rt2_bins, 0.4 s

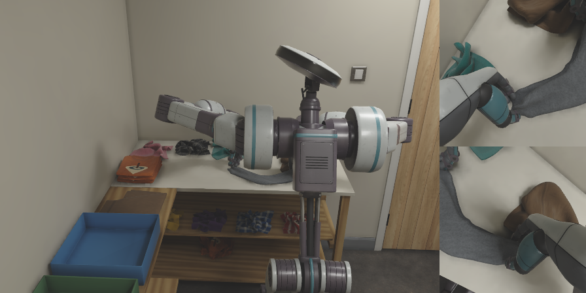R 607 -28 842, -52 -1 -85, 85 2 -52, 33, tips 21 31 153, 30 85 155, 6 84 154. L 691 294 836, -44 25 -86, -75 42 51, 32, tips 22 -32 153, 30 -84 155, 6 -83 155. Base. Camera -1295 239 1815, 91 6 -41, 6 -100 0

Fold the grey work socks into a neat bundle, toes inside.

0 129 128 129 128 128 128 186 128 128 128 128 128 128 128 128 128 130 128 130 128 128 128 190 128 128 128 128 128 128 128 128 128 128 128 128
